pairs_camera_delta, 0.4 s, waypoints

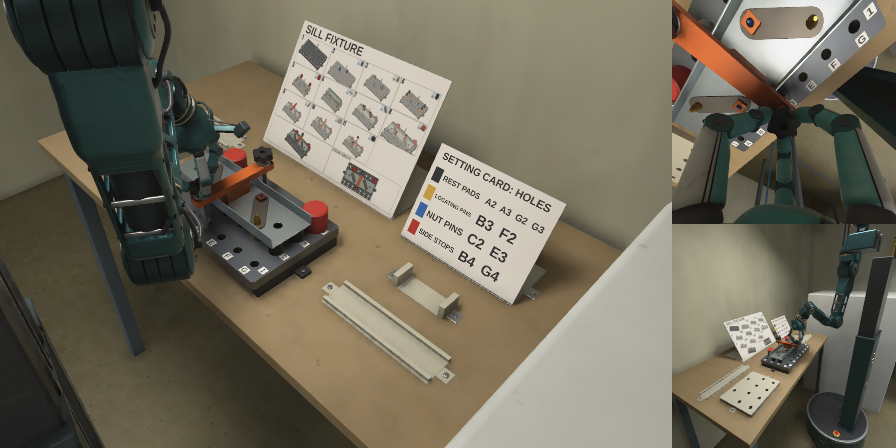R -251 -72 1046, -1 76 65, -52 55 -65, 31, tips 0 -24 152, 20 12 152, -21 12 152. Base. Camera 776, 1 -76 -66

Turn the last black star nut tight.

position x=+0 y=-1 z=-1 rotation rx=+0.2 ry=+23.9 rz=+20.4 grip=-15 thumb thumb_x=+0 thumb_y=+23 thumb_z=-12 index index_x=-26 index_y=-15 index_z=-17 middle middle_x=+27 middle_y=-16 middle_z=-17 | base forward=+0 left=+0 turn_left=+0.0
